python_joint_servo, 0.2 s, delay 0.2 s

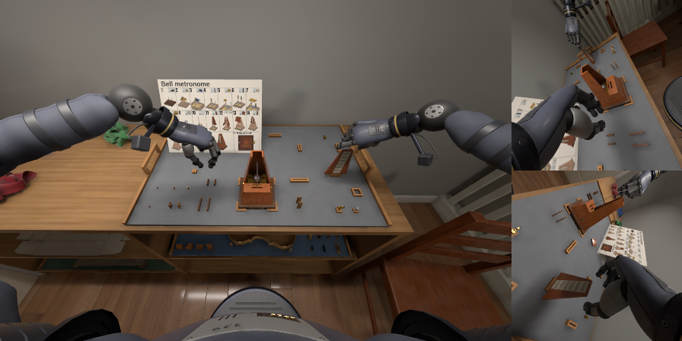R joints 83 70 -86 92 119 -51 -89, 581 -324 995, 50 0 -87, 0 100 0, 38, tips 15 10 124, 15 83 125, 6 44 74, -10 40 66, -22 39 60. L joints 91 57 -88 112 106 -58 -25, 474 147 1027, 0 0 -100, -26 97 0, 13, tips 15 -33 124, 24 -60 125, 6 -61 126, -10 -40 66, -22 -39 60. Torso joints 703. Base. Head 0 50. Camera 127 0 1410, 64 0 -77, 0 -100 0
right.servo_j([1.445, 1.214, -1.504, 1.606, 2.069, -0.889, -1.562])
right.gripper.move(0.038)
right.move_thumb(0.015, 0.010, 0.124)
right.move_index(0.015, 0.083, 0.125)
right.move_middle(0.006, 0.044, 0.074)
right.move_ring(-0.010, 0.040, 0.066)
right.move_little(-0.022, 0.039, 0.060)
left.servo_j([1.590, 1.000, -1.534, 1.949, 1.850, -1.015, -0.430])
left.gripper.move(0.013)
left.move_thumb(0.015, -0.033, 0.124)
left.move_index(0.024, -0.060, 0.125)
left.move_middle(0.006, -0.061, 0.126)
left.move_ring(-0.010, -0.040, 0.066)
left.move_little(-0.022, -0.039, 0.060)
torso.move(0.703)
base.move(0.000, 0.000, 0.000)
head.move(0.002, 0.873)

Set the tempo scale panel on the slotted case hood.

right.servo_j([1.380, 1.208, -1.506, 1.598, 2.072, -0.830, -1.609])
right.move_middle(0.007, 0.044, 0.075)
right.move_ring(-0.010, 0.040, 0.067)
right.move_little(-0.021, 0.039, 0.060)
left.gripper.move(0.012)
left.move_thumb(0.014, -0.033, 0.124)
left.move_ring(-0.010, -0.041, 0.065)
left.move_little(-0.021, -0.039, 0.059)
head.move(0.004, 0.872)
